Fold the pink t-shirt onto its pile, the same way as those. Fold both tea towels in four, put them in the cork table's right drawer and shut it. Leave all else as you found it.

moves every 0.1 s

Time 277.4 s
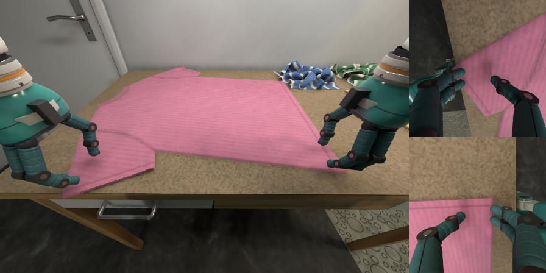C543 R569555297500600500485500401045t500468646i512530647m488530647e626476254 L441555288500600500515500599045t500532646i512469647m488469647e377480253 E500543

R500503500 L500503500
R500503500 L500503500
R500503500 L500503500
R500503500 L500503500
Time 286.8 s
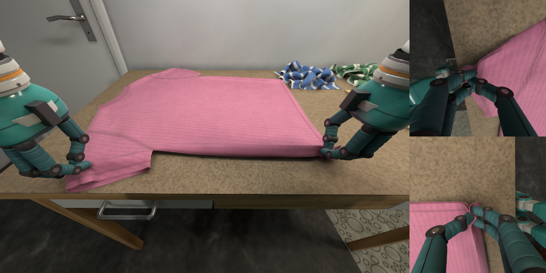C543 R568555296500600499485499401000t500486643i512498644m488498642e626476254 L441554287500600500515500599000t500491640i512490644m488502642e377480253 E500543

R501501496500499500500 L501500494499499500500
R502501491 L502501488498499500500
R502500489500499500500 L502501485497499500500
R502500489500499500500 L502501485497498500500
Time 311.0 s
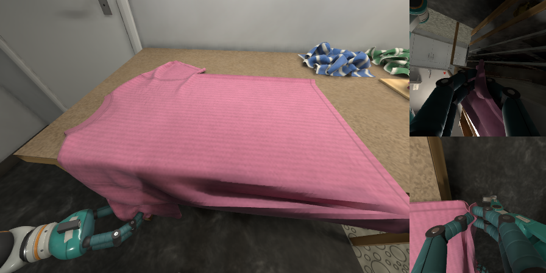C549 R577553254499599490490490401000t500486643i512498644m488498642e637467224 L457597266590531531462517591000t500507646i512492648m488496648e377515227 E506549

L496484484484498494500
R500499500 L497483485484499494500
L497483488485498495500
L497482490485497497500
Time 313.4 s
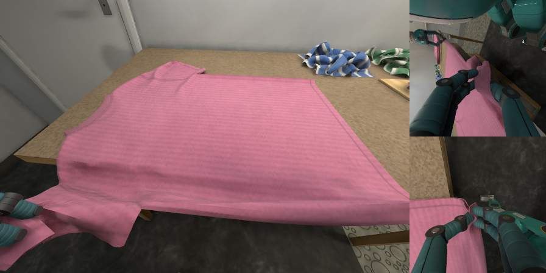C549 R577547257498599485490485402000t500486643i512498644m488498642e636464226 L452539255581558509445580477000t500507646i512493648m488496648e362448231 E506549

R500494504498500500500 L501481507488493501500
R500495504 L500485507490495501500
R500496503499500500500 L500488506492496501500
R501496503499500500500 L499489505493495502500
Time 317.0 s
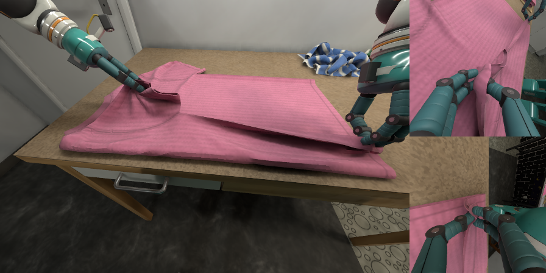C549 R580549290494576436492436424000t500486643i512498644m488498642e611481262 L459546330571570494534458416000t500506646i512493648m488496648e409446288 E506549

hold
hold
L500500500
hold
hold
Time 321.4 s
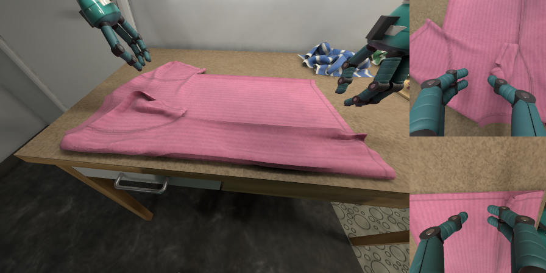C549 R583541319499600497491497401035t500473645i512525646m488525647e619471256 L457536348544590494500494400034t500527646i512475647m488475647e421441291 E506549

R501476505502500500500 L495483502505507509500
R500474504502500499500 L496489502503505505500
R500475501502500499500
R500484501 L499500500
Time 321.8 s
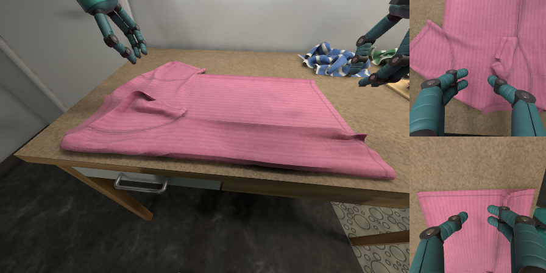C549 R583530320500600500491500400035t500473645i512525646m488525647e620466255 L455532348538593495495497400034t500527646i512475647m488475647e424435290 E506549

hold
hold
hold
L503500497502506501500t500502500i500497500m500497500
L505502495504513503500
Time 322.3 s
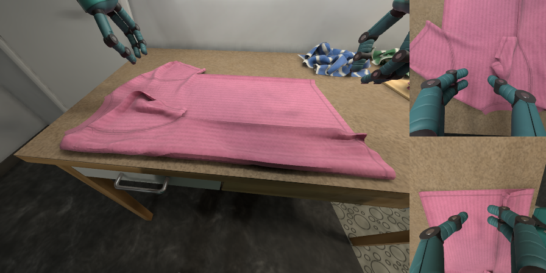C549 R584530320500600500491500400035t500473645i512525646m488525647e620466255 L455532348537593495491498400035t500527646i512474647m488474647e424435290 E506549

L506503494505516504500t500502500e502498500
L506503493504516504500e499499500
L505503494504516504500e499499500
L505503494505516504500e501498500
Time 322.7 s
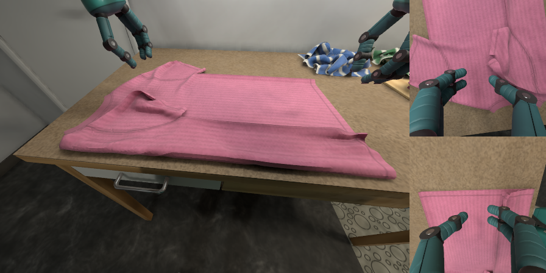C549 R584530320500600500491500400035t500473645i512525646m488525647e620466255 L458533345530595493467504406039t500529646i512472647m488472647e424434290 E506549

R500499500 L505503493505515503500e504496499
L506503493504515503500e506496499
L505505493504515504500
L505507493504516504500
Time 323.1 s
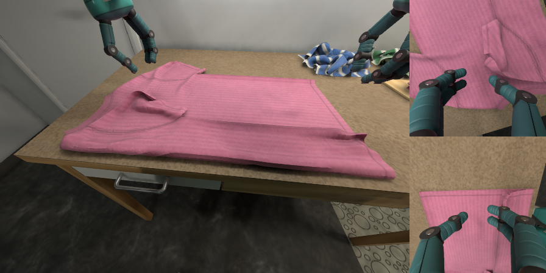C549 R584530320500600500491500400035t500473645i512525646m488525647e620466255 L460535342523597493446507416039t500529646i512472647m488472647e426433290 E506549

L505505494505516504500e503498500
L505505493504515504500e499500500
L504505493504515504500
L504507493504516503500
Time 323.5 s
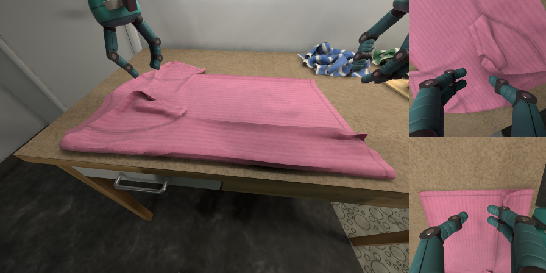C549 R584530320500600500491500400035t500473645i512525646m488525647e620466255 L462538339516599495427509433039t500529646i512472647m488472647e427432290 E506549

L505506493505516503500
L505506493505515504500e504498500
L504506493504515504500e501501500
L504507492503516503500e501502501
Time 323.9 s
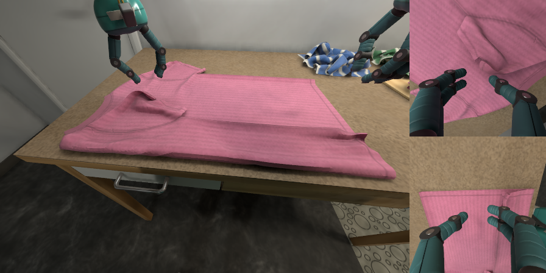C549 R584530320500600500491500400035t500473645i512525646m488525647e620466255 L464541336510599499412508453039t500529646i512472647m488472647e429431290 E506549

L504507492502516503500e500504501
L504508493501516503500e499507502
L504508493501516503500e500506502
L504511492501516503500e500507503
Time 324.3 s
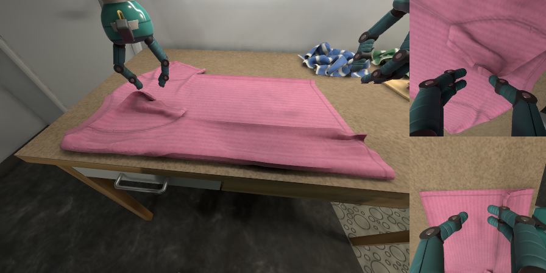C549 R584530320500600500491500400035t500473645i512525646m488525647e620466255 L465543333506600499404506473039t500529646i512472647m488472647e429434290 E506549

L504510492501516503500e499508503
L503509493501516503500e500507502
L504510492501516503500e501507502
L504510492501515502500e499509502
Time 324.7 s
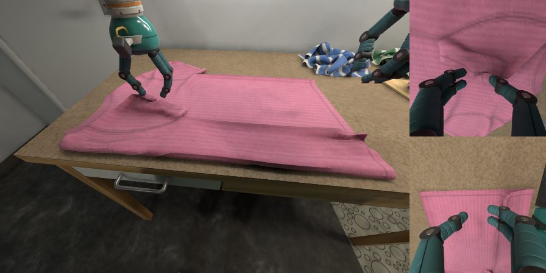C549 R584529320500600500491500400035t500473645i512525646m488525647e620466255 L467548329501600500400501501039t500529646i512472647m488472647e429437292 E506549

L502507495500510501500e498506502
Le499502500
hold
hold
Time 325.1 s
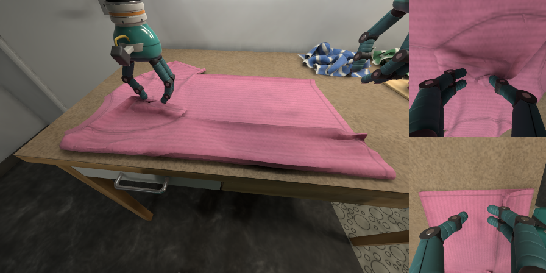C549 R584529320500600500491500400035t500473645i512525646m488525647e620465255 L467550328500600500401500510039t500529646i512472647m488472647e428439292 E506549

hold
hold
L500501501
L500503500
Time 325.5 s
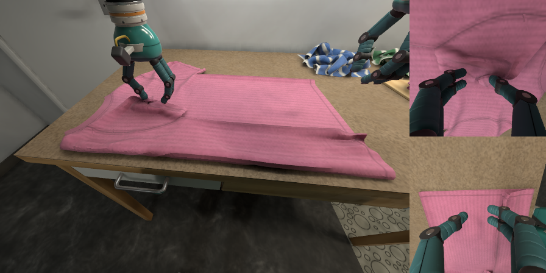C549 R584530320500600500491500400035t500473645i512525646m488525647e620466255 L467550328500600500400500510039t500529646i512472647m488472647e428439292 E506549

L500504500
L500504500
L500504500
L500504500
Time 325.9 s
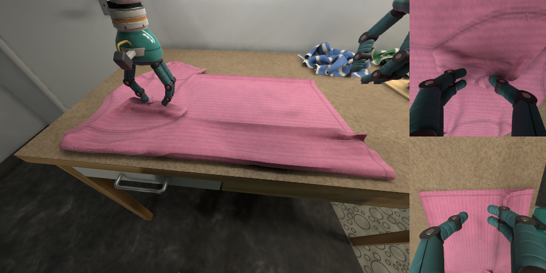C549 R584530320500600500491500400035t500473645i512525646m488525647e620466255 L467552328500600500400500510039t500529646i512472647m488472647e429440292 E506549

L500504501
L500504501
L500504500
L500504500
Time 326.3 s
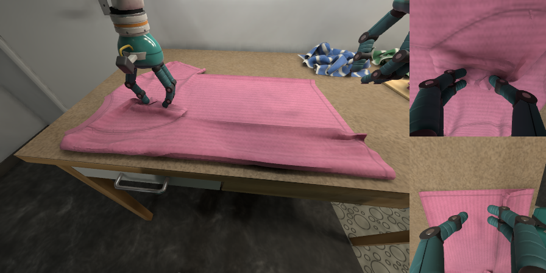C549 R584530320500600500491500400035t500473645i512525646m488525647e620466255 L468554328500600500400500510039t500529646i512472647m488472647e429442293 E506549

L499504500
L499504500500500501500
L500503500
hold
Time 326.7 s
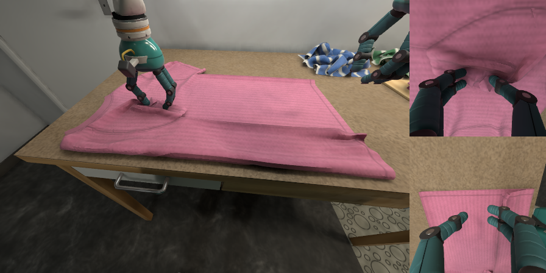C549 R584530320500600500491500400035t500473645i512525646m488525647e620466255 L467555328500600500400500510039t500529646i512472647m488472647e430443293 E506549

hold
L500500503t500501500
L500500507
L500501509
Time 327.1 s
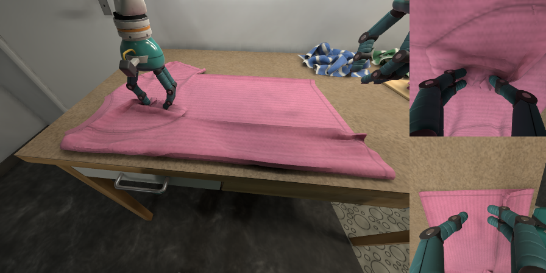C549 R584530320500600500491500400035t500473645i512525646m488525647e620466255 L467556330499600500400499510040t500529646i512472647m488472647e430443293 E506549

L500500509
L499500509
L499500508
L500500508501500499500
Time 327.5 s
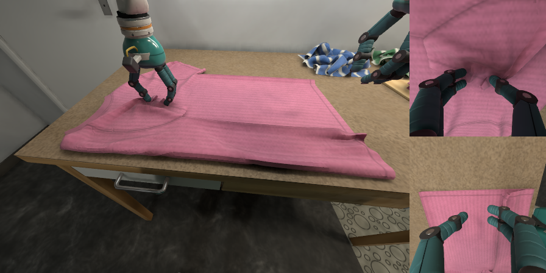C549 R584530320500600500491500400035t500473645i512525646m488525647e620466255 L467556333499600500400499510040t500529645i512472647m488472647e430446294 E506549

L501500509
L500500509
L500501508
L500501505
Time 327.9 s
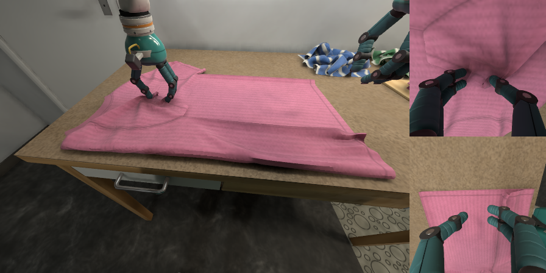C549 R584530320500600500491500400035t500473645i512525646m488525647e620466255 L467556337500600500400500510040t500529645i512472647m488472647e431448294 E506549

hold
L500500500500500500500
L500500500
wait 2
R497502500t500498500i500502500m500502500 L500486502500507500500t500502500i500498500m500498500
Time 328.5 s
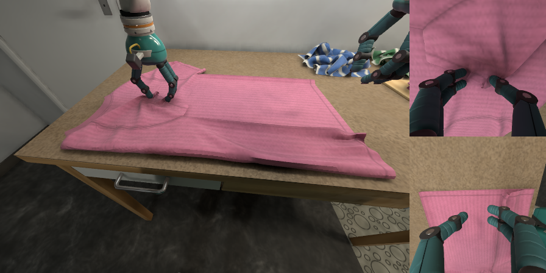C549 R583530320500600500491500400035t500473645i512525646m488525647e620466255 L467555337500600500401500511040t500529645i512472647m488472647e431448294 E506549

R494504501500501500500t500493500i500507500m500507500 L499473503500513500500t500506500i500495500m500495500
R493504501t500494500 L498475503500515500500t500505500
R494504500 L498486502499516501500
R495504500 L498491502499516501500t500501500
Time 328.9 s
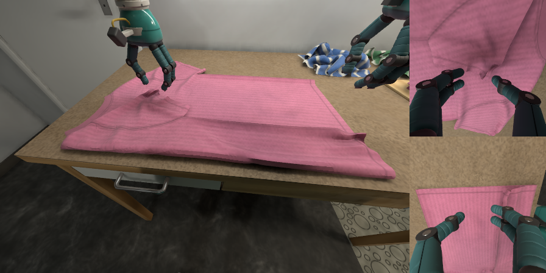C549 R581531320500600500490500401047t500468645i512531646m488531647e619467256 L467546339500600500405500531049t500534645i512468647m488468647e428443293 E506549

R495504501 L497492503500516500500
R495503501 L497493504500516500500
R495503500 L497494503500515500500
R495504500 L497494504500515500500
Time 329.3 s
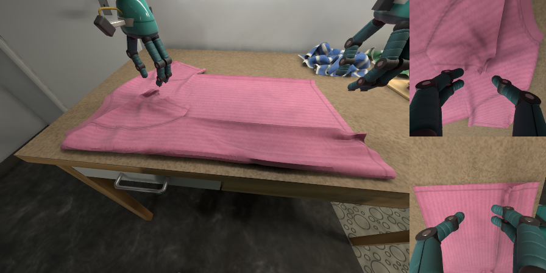C549 R579533320500600500490500401048t500467645i512532646m488532647e618468257 L465543340500600500417500555050t500534645i512467647m488467647e426443292 E506549

R495504500 L496494504500516500500
R495503500 L496495504500516500500
R495503500 L496495504500515500500
R496503500 L496496504500515500500
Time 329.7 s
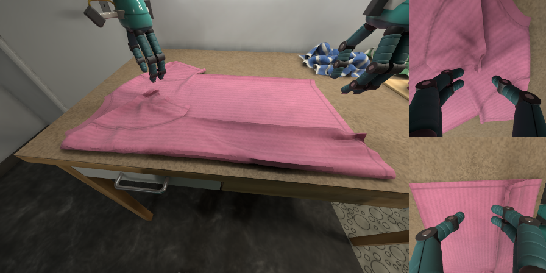C549 R577534320500600500490500401048t500467645i512532646m488532647e617469258 L464541342500600500430500572050t500534645i512467647m488467647e424443292 E506549

R496503500 L495496504500515500500
R496503500e499498502 L495496505500515500500
R496503500 L495497505500516501500
R497503500 L494498505500516501500
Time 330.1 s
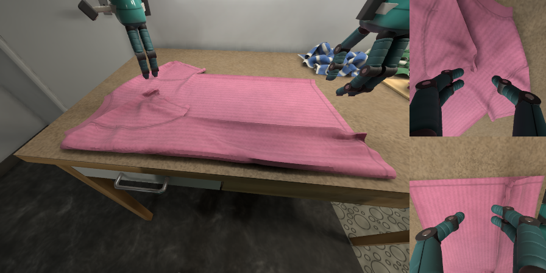C549 R575536320500600500490500401048t500467645i512532646m488532647e616468259 L461539344500600500452500588050t500534645i512467647m488467647e422444292 E506549

R497502500 L494497505500515500500
R497503500 L494497505500515500500
R496503500 L494498506500516500500
R497503500 L493498506500516500500
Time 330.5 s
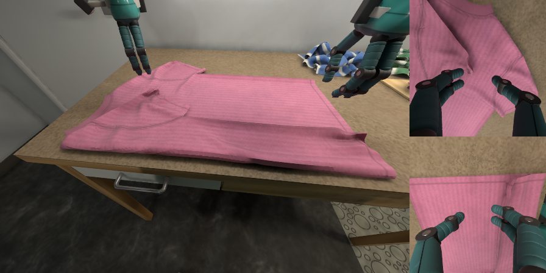C549 R573537320500600500490500401048t500467645i512532646m488532647e616469260 L459538347500600500475500597050t500534645i512467647m488467647e420446292 E506549

R497502499 L493499506500515500500
R498502499 L493499506500515500500
R498502499 L493499506500516500500
R498502499 L492499506500516500500
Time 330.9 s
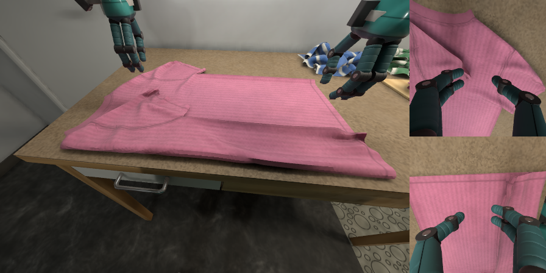C549 R572538320500600500490500401048t500467645i512532646m488532647e615470260 L455537349500600500498500600050t500534645i512467647m488467647e419448292 E506549

R498502499 L492500506500514500500
L495500504500508500500
L499500501500503500500
L500500500
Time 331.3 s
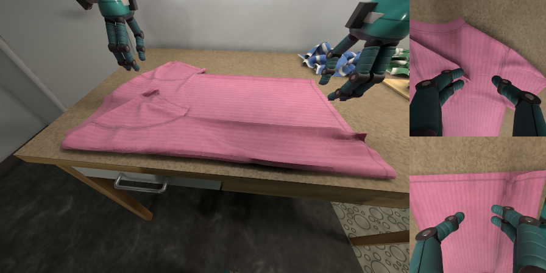C549 R572538320500600500490500401048t500467645i512532646m488532647e615470260 L454537351500600500509500600050t500534645i512467647m488467647e418449292 E506549

hold
B501500500
B508497500
B521493500
B535488500
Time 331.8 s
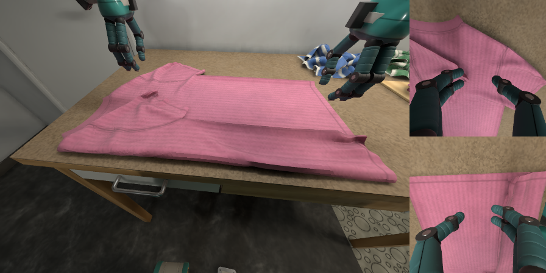C549 R572538320500600500490500401048t500467645i512532646m488532647e616470261 L453537351500600500509500600050t500534645i512467647m488467647e419449293 E506549

B546485500
B552482501
B554482501
B550483500
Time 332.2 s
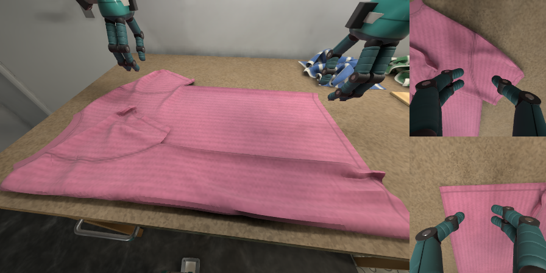C549 R572538320500600500490500401048t500467645i512532646m488532647e615470260 L453537351500600500509500600050t500534645i512467647m488467647e418449292 E506549

B541486500
B529490500
B514496500
hold
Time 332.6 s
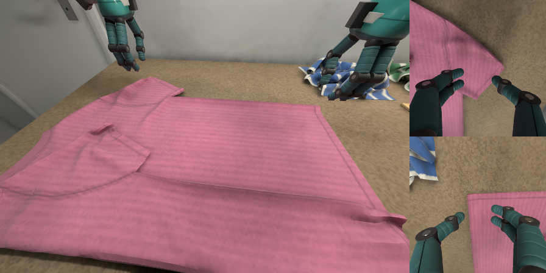C549 R572539320500600499490499401048t500467645i512532646m488532647e615470259 L453537350500600499509501600050t500534645i512467647m488467647e418449291 E506549

L498498496501500500500
hold
hold
hold
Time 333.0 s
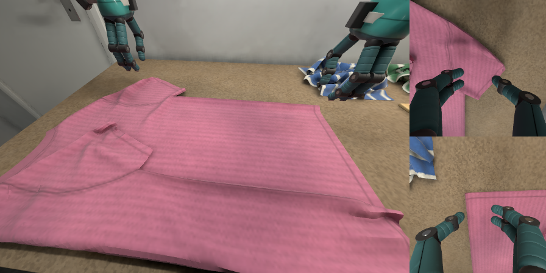C549 R572538320500600500490500401048t500467645i512532646m488532647e615470260 L453537350500600500509500600050t500534645i512467647m488467647e418449292 E506549

hold
L500499500
hold
hold
